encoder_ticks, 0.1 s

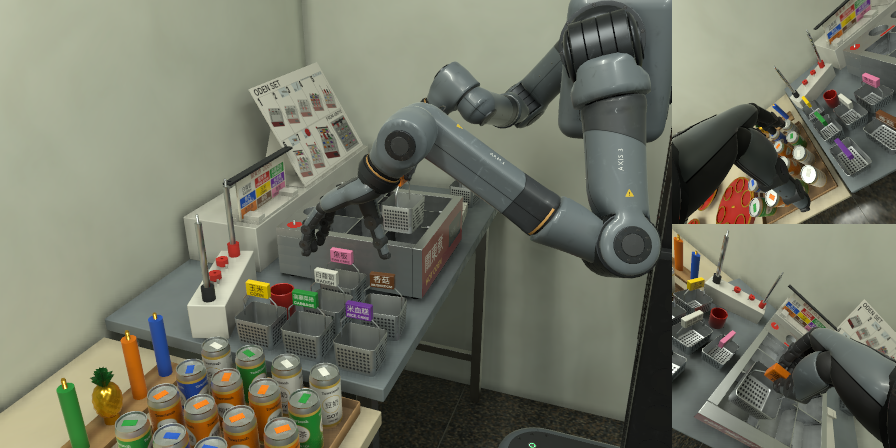R joints 35 24 -66 122 5 -103 78, 446 32 271, 0 -2 -100, 100 -1 0, 8, tips 17 36 123, 25 61 124, 6 60 125, -13 42 57. L joints -17 22 25 136 37 -88 -4, 397 428 288, 0 0 -100, -100 0 0, 96, tips 17 13 122, 29 -106 123, 6 -107 125, -18 -107 121. Torso joints 786. Base. Camera 3 1278 741, 40 -82 -40, -91 -42 -5
2443,2324,1301,3434,2103,881,2932,8,17,36,123,25,61,124,6,60,125,-13,42,57,1852,2296,2337,3596,2464,1048,2000,96,17,13,122,29,-106,123,6,-107,125,-18,-107,121,786,0,0,2048

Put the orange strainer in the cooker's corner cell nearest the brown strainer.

2435,2327,1296,3425,2096,895,2938,0,19,51,119,24,54,122,6,53,122,-13,42,57,1852,2296,2338,3595,2465,1049,1999,96,17,13,122,29,-106,124,6,-107,125,-18,-107,121,786,0,0,2048
